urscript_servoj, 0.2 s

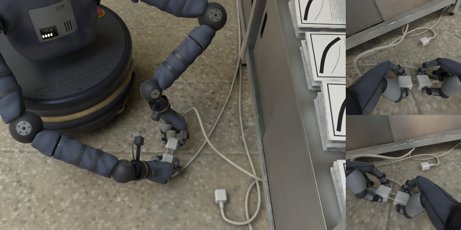R joints 52 -2 -83 43 113 -38 -15, 495 183 46, -52 48 -71, 72 69 -7, 32, tips 17 22 124, 24 70 126, 7 69 125, -10 43 56, -22 41 51. L joints 64 50 -108 117 -155 78 -25, 449 223 70, 19 -31 -93, -48 -86 19, 31, tips 13 -28 123, 24 -73 125, 7 -75 125, -10 -43 56, -22 -42 51. Torso joints 8. Camera 1080 -137 1273, -50 29 -82, 48 88 2
servoj([0.9013, -0.0353, -1.4413, 0.7502, 1.9736, -0.6573, -0.2589]) # right
rq_move(170) # right
set_thumb([0.017, 0.022, 0.124]) # right
set_index([0.024, 0.070, 0.126]) # right
set_middle([0.007, 0.069, 0.125]) # right
set_ring([-0.010, 0.043, 0.056]) # right
set_little([-0.022, 0.041, 0.051]) # right
servoj([1.1177, 0.8791, -1.8889, 2.0374, -2.7049, 1.3622, -0.4402]) # left
rq_move(172) # left
set_thumb([0.013, -0.028, 0.123]) # left
set_index([0.024, -0.073, 0.125]) # left
set_middle([0.007, -0.075, 0.125]) # left
set_ring([-0.010, -0.043, 0.056]) # left
set_little([-0.022, -0.042, 0.051]) # left
set_torso([0.008])

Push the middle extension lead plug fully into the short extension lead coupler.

servoj([0.9018, -0.0342, -1.4444, 0.7567, 1.9706, -0.6508, -0.2484]) # right
rq_move(208) # right
set_thumb([0.023, 0.060, 0.109]) # right
set_index([0.022, 0.051, 0.120]) # right
set_middle([0.006, 0.049, 0.116]) # right
servoj([1.1118, 0.8689, -1.8899, 2.0304, -2.7127, 1.3716, -0.4288]) # left
rq_move(211) # left
set_thumb([0.019, -0.063, 0.108]) # left
set_index([0.021, -0.052, 0.119]) # left
set_middle([0.006, -0.054, 0.118]) # left
